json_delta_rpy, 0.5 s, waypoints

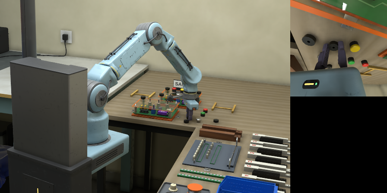R 640 -145 15, 0 0 -100, 72 69 0, 24. Base. Camera -1336 -1071 775, 82 49 -30, 52 -85 4

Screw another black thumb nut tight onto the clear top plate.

{"arm": {"position": {"x": -1.8, "y": 1.7, "z": 13.0}, "rotation": {"roll": 0.0, "pitch": 0.0, "yaw": 2.5}, "grip": 0.00}, "base": {"forward": 0.1, "left": 0.0, "turn_left": 0.0}}
